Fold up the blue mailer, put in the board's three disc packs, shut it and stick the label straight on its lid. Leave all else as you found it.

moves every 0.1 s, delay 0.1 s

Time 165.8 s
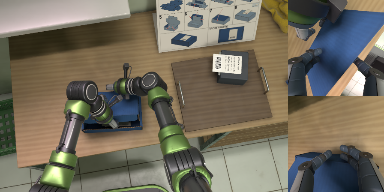C574 R477822350469590529595528516020t500481645i512518647m488517646e531734263 L471810320510597522553514416074t500547646i512458646m488452646e438739239

L500508494503499501500m500508500
L500509493502499501500t500494500
L500509492
Rm500500499 L500509492501500500500
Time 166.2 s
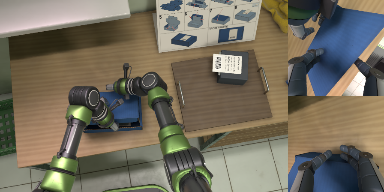C574 R477822350469590529595528516020t500481645i512518647m488518647e531734263 L471812319508596527553519417071t500545645i512462646m488452646e438740236

L500509491501499500500
Rm500500499 L500509490501499500500t500496500i500499500m500508501
L500507491t500497500i500498500m500508501
Lt500498500
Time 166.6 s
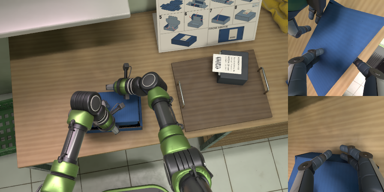C574 R477822350469590529595528516020t500481645i512518647m488517646e531734263 L471815317506596529553521418072t500545645i512462646m488450646e438741233

Lt500496500i500500501m500511500
Lt500494500i500502500m500513500
Rm500501501
Lm500512500
L500501497496499499500t500498500i500496500m500508500
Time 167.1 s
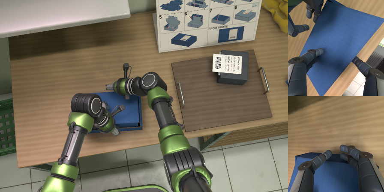C574 R477822350469590529595528516020t500481645i512518647m488518646e531734263 L471816316506595529552522418073t500545645i512461647m488449646e438741232

L501501495493500498500t500507501i500487501m500500501
R500499499 L501501494489500498500t500513500i500482500m500494501
L502503494488500498500t500513500i500485500m500494501
L502505494489499499500t500508499i500492499m500495500
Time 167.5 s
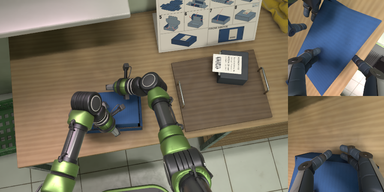C574 R477822350469590529595528516020t500481645i512518647m488518647e531734263 L471816315507597524552516416087t500552646i512450648m488445646e439740234

R500498500 L502506494491499501500
R502490505500503500500 L502507493493499502500
R505480510501506499500 L502508493495499503500
R517473511503503496500 L502508493497500503500m500503501
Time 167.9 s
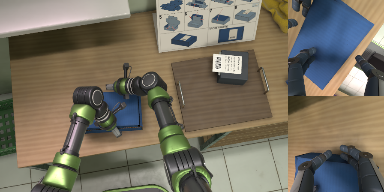C574 R477822350469590529595528515020t500481645i512518647m488518647e531734263 L472817314506599513553508416102t500559645i512442647m488438646e440738240

R530471507505498493500 L503507493497500503500m500506501
R545473500507490489500 L502505494m500508502
R555475494508484487500 L502504496m500509502
R560477491509480485500 L501505496m500510502
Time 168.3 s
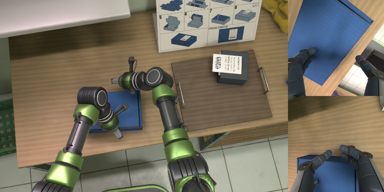C574 R486812353475591534596520517020t500481645i512518647m488518647e534737257 L473819312502599511553508416104t500560645i512441646m488436645e441738241

R558479490508481485500 L501505497m500511502
R541485493506486489500 L500503498499500500500m500511502
Lm500511502
Lm500511502
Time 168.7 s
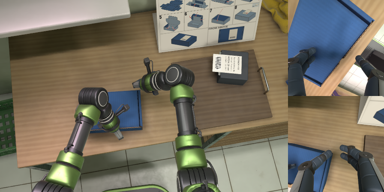C574 R506805351482590539592502539020t500481645i512518647m488518647e539740251 L473820312502599510553508416102t500560645i512442646m488439646e441738241

Lm500511501
Lm500511501
Lm500511501
Lm500511502
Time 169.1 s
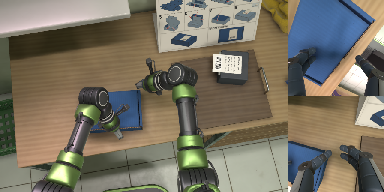C574 R507805351482590539591500541020t500481645i512518647m488518647e539740251 L473820312501599510553508416101t500560645i512442646m488441646e441738241

R505495501500502496500t500498500i500502500m500502500 L500494497t500494500i500505500m500509501
R513487504501504489500 L499481497499501499500m500507500
R520480508502506483500 L492470499503507498500t500494500i500505500m500505500
R523476509502506480500 L480467503510517498500t500494500i500506500m500504500
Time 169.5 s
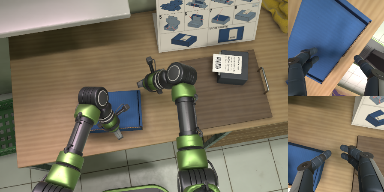C574 R510802352490591540592493538023t500479645i512519647m488520647e539740251 L473817312502599510552508415090t500555645i512446646m488449647e441738240

R523475509502507479500 L468472504516525498500t500494500i500506500m500505500
R523475510502507478500 L462477505519530498500t500494500i500506500m500505500
R523475510502507478500 L460480506519532499500t500494500i500506500m500505500
R524475511503507478500 L461481507520533499500t500494500i500505500m500505500
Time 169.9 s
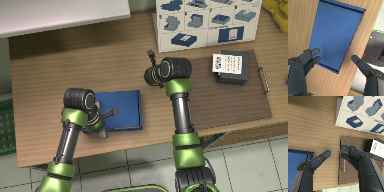C574 R519794356516589542590469530024t500479645i512520647m488520647e538739251 L463807314510596527526523406077t500548645i512453646m488454647e437741232

R525476510503507479500 L461481508520533499500t500494500i500505500m500505500
R525477510502507479500 L462481507519533499500t500495500i500505500m500505500
R525478510502507479500 L466480508518533499500t500495500i500505500m500505500
R525478511502507478500 L472478509516534498500t500495500i500505500m500505500
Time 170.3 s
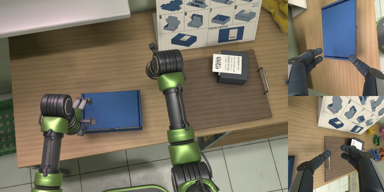C574 R528786360542580542582446522024t500479645i512520647m488520647e536738255 L449800317526587541489545411065t500541645i512459646m488459647e433743224

R526479511502507478500 L479476511513536498500t500495500i500505500m500505500
R527480511501508478500 L485472513510537498500t500495500i500505500m500505500
R528482511501508479500 L491471514507538499500t500495500i500505500m500505500
R528483512501507479500 L496469515505538499500t500495500i500505500m500505500
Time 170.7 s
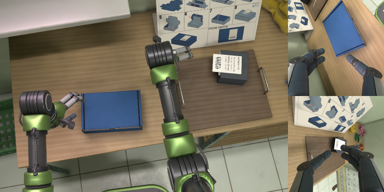C574 R538778364565565539566426514024t500479645i512520647m488520647e533736260 L442792321546580539456558432053t500535645i512464646m488465647e431743224

R529484512501507479500 L500469515504538499500t500495500i500505500m500505500
R530483512500507479500 L501468516504538499500t500495500i500505500m500505500
R530484511500507479500 L501468515503538499500t500496500i500505500m500505500
R530484512500507478500 L501468515503538499500t500496500i500505500m500505500
